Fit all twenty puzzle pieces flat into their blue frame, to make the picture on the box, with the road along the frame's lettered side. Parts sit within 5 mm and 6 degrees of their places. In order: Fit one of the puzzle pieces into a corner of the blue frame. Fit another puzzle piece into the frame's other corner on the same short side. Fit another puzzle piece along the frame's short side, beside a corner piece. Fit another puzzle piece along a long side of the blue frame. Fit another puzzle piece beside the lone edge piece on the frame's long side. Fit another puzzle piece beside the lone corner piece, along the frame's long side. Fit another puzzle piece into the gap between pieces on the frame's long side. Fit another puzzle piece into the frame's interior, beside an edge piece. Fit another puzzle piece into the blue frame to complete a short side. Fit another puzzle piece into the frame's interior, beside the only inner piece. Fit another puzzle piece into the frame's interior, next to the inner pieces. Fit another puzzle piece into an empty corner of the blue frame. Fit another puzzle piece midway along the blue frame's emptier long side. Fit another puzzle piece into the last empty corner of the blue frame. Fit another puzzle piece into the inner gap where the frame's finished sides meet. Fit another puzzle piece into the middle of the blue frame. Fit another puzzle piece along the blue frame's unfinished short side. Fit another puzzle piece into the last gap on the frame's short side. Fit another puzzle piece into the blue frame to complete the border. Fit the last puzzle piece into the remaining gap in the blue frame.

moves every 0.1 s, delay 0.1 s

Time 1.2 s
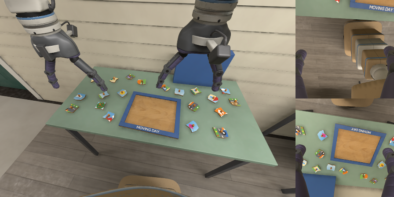C548 R527550308500600500400500508126t500426646i500574647e570483274 L450557314500600500600500492126t500575646i500426647e406487283 E505548

hold
L501499498
hold
hold
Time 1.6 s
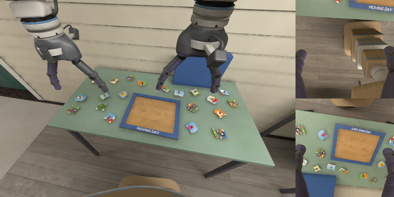C548 R527552308500600500400500508126t500426646i500574647e571483275 L450559314500600500600500492126t500575646i500426647e405487284 E505548

L500498499
R506501501 L496500505502498501500e502497498
R512505504499500500500e507501501 L491503513504496502500e502495496
R523511508497500501500e512501501 L482507526508493503500e502493494
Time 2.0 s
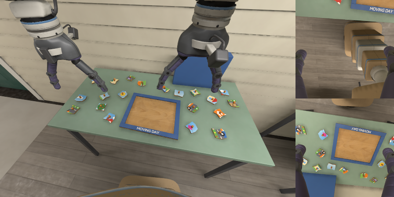C548 R528553308500600500400500508126t500426646i500574647e571483275 L449559316499600501600501494126t500575646i500426647e406487283 E505548

R532515512496500501500e516501500 L474510538512490504500e503494495
R538518515495500501500e516501500 L467511547515487505500e501500500
R539518516496500500500e513504504 L466512548516487505500e498507508
R540518516496500500500e512509508 L465513549516487504500
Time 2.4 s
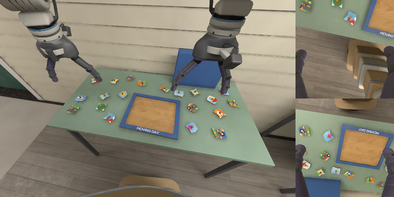C548 R541560314499600493400500508126t500426646i500574647e577483275 L437564333492598516599506509126t500575646i500426647e406485282 E505548

R540519517496500500500e510513511 L464514550517487504500
R539519516496500500500e506514512 L465513549517487503500
R540519516495500500500 L465513549518488503500e491523516
R538518515496500500500 L466513547518489502500e488528517
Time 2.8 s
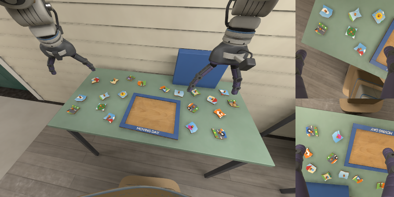C548 R557568321499599486400500508126t500426646i500574647e582488278 L422570354483592534596507529126t500575646i500426647e404491286 E505548

R535517514496500500500 L467513544517489501500e488531517
R527513510 L475509533513491501500e491527513
R517508506499500500500 L485505520509495501500e494521510
R508503501 L494501508
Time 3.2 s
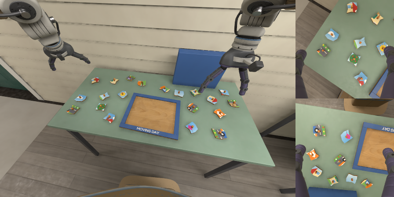C549 R570575326498598481400500508126t500426646i500574647e583493282 L411575370476584548591501542126t500575646i500426647e399502292 E505548

R503500499 L498499502503499500500
R501499498500500499500
hold
hold
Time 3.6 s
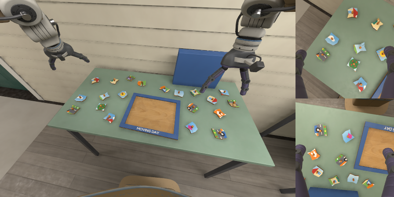C548 R571575327498598480400500508126t500426646i500574647e582494284 L409575372476582551590500543126t500575646i500426647e398504293 E505548

hold
hold
R501499497 L501497497
R501498496 L502497497
L502497497
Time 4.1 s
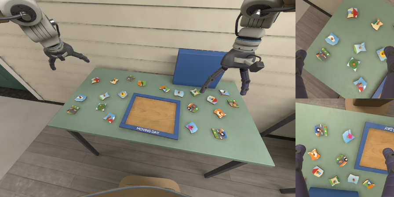C549 R571575327499598480400500508126t500426646i500574647e582494283 L409575372476582551590500543126t500575646i500426647e398504293 E505548

hold
hold
hold
B502499499
B508497498
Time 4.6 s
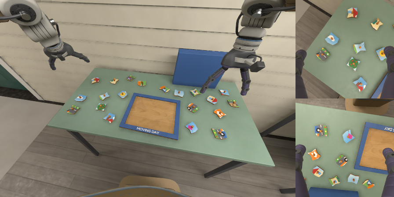C549 R571575327499598480400500508126t500426646i500574647e582494283 L410575372476582551590500543126t500575646i500426647e398504293 E505548

R501500499 B515493496
B522490493
B528488491
B534485489
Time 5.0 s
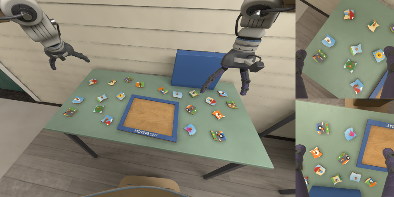C548 R572575327499598480400500508126t500426646i500574647e583494284 L410575372476582551590500543126t500575646i500426647e399504294 E505548

B538483488
B540482487
B541482487
B542481487
